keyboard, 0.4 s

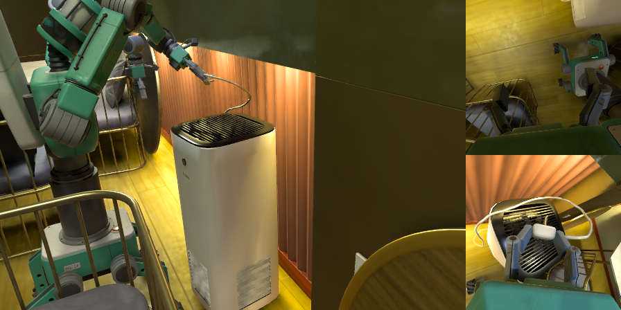R -124 245 1378, 72 60 -35, -5 -46 -89, 39. L -424 356 1611, 0 100 0, 42 0 -91, 116. Base. Camera 1156, -2 38 93, 100 6 0

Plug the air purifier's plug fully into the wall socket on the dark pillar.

R> d64 f31 w30 k11 q8 l2 x9
